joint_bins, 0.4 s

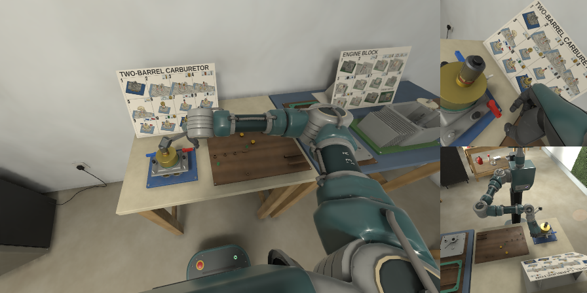R joints 79 32 -87 115 43 -78 64, 517 24 86, 5 -7 -100, 93 36 2, 12, tips 14 28 124, 16 66 126, 6 43 74, -9 40 65, -22 39 58. Torso joints 681. Base. Head -10 52. Camera 128 -15 547, 60 -11 -79, -17 -98 0

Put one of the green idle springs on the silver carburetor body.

121 188 129 142 138 167 84 30 128 129 128 127 127 127 128 128 128 128 128 128 128 128 129 128 128 128 128 128 128
